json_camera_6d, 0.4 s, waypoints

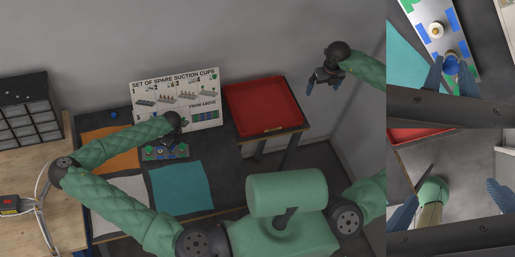R 521 -157 1748, -4 57 82, 96 -20 18, 110. L -100 86 1987, -3 56 82, 49 -71 50, 24. Base. Camera 2602, 4 -57 -82
{"right": {"position": [0.521, -0.157, 1.748], "rotation": [-0.262, -0.800, 0.540, 0.964, -0.196, 0.179], "gripper": 0.110}, "left": {"position": [-0.100, 0.086, 1.987], "rotation": [-0.868, -0.426, 0.255, 0.495, -0.707, 0.505], "gripper": 0.024}, "base": [0.000, 0.000, 0.000]}

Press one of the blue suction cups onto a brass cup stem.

{"right": {"position": [0.521, -0.157, 1.747], "rotation": [-0.262, -0.799, 0.541, 0.964, -0.195, 0.179], "gripper": 0.110}, "left": {"position": [-0.099, 0.084, 1.984], "rotation": [-0.868, -0.425, 0.256, 0.495, -0.708, 0.503], "gripper": 0.000}, "base": [0.000, 0.000, 0.000]}
